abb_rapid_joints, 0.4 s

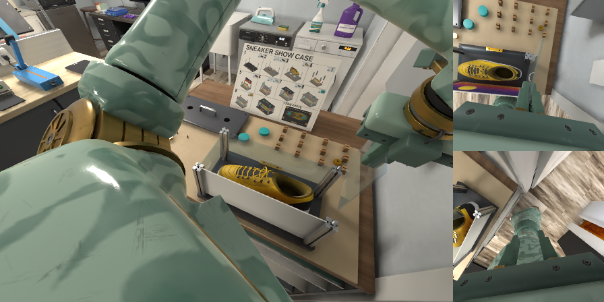R joints 120 37 -82 136 157 -111 147, 262 -122 1187, 0 0 -100, -17 -99 0, 38. L joints 132 23 -107 115 134 -97 141, 410 83 1172, 26 12 -96, 42 -91 0, 3. Torso joints 378. Base. Head 57 49. Camera 94 65 1412, 35 55 -76, 84 -54 0
T_ROB_R: MoveAbsJ [120.1,37.4,-82.0,136.3,157.0,-111.5,146.6], vmax, fine, tool0;
T_ROB_R: g_MoveTo 37.8;
T_ROB_L: MoveAbsJ [131.6,22.7,-107.2,114.9,134.1,-97.4,141.0], vmax, fine, tool0;
T_ROB_L: g_MoveTo 2.6;
Set_torso [378.4];
Set_base [0.0,0.0,0.0];
Set_head [57.2,49.4];

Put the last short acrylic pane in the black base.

T_ROB_L: MoveAbsJ [130.7,20.2,-109.9,115.6,131.9,-94.7,147.7], vmax, fine, tool0;
T_ROB_L: g_MoveTo 0.0;
Set_base [0.1,0.0,0.0];
Set_head [57.1,49.3];
